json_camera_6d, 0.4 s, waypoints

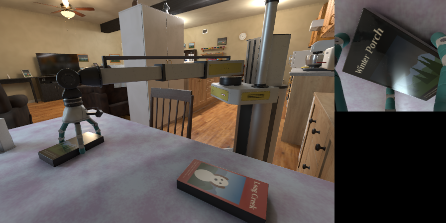R -343 119 611, 2 96 29, -50 26 -82, 139, tips 0 -77 147, 68 39 147, -67 39 147. Camera 302, -3 -96 -29
{"arm": {"position": [-0.343, 0.119, 0.611], "rotation": [0.865, 0.126, -0.486, -0.501, 0.263, -0.824], "gripper": 0.139, "thumb": [0.000, -0.077, 0.147], "index": [0.068, 0.039, 0.147], "middle": [-0.067, 0.039, 0.147]}}

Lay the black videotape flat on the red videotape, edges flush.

{"arm": {"position": [-0.343, 0.119, 0.611], "rotation": [0.865, 0.126, -0.486, -0.501, 0.263, -0.824], "gripper": 0.115, "thumb": [0.000, -0.067, 0.148], "index": [0.054, 0.031, 0.148], "middle": [-0.052, 0.030, 0.148]}}
